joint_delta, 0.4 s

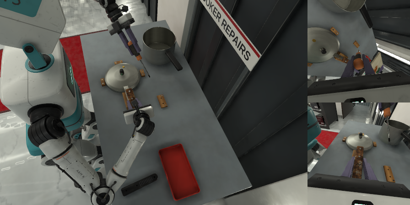R joints 26 45 -24 118 -82 76 -46, 380 -76 84, -2 82 -57, 100 2 0, 32. L joints 135 61 -123 120 -54 43 100, 452 112 236, 30 -66 -69, 71 -33 62, 29. Torso joints 268. Base. Camera 301 -604 971, 17 48 -86, 95 -30 2

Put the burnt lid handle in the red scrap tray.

R482579587373621572354468 L500501500500500500500490
